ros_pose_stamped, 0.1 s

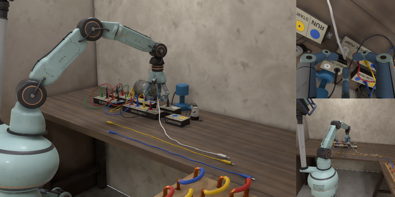R 521 -232 95, -1 0 -100, 0 100 0, 39, tips 0 -28 133, 24 14 133, -24 14 132. Base. Camera -755 -1312 560, 72 64 -26, 67 -75 -1
pose: {position: {x: 0.5214, y: -0.2322, z: 0.0946}, orientation: {x: -0.001, y: -1.000, z: 0.001, w: 0.003}}
gripper: {position: 0.0394}
thumb: {thumb_x: 0.0000, thumb_y: -0.0279, thumb_z: 0.1326}
index: {index_x: 0.0241, index_y: 0.0137, index_z: 0.1326}
middle: {middle_x: -0.0237, middle_y: 0.0137, middle_z: 0.1324}
base: {forward: 0.0000, left: 0.0000, turn_left: 0.000}

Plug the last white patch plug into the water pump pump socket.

pose: {position: {x: 0.5163, y: -0.2323, z: 0.1257}, orientation: {x: -0.001, y: -1.000, z: 0.001, w: 0.003}}
gripper: {position: 0.0401}
thumb: {thumb_x: 0.0000, thumb_y: -0.0278, thumb_z: 0.1333}
index: {index_x: 0.0239, index_y: 0.0138, index_z: 0.1322}
middle: {middle_x: -0.0239, middle_y: 0.0139, middle_z: 0.1320}
base: {forward: 0.0000, left: 0.0001, turn_left: 0.000}
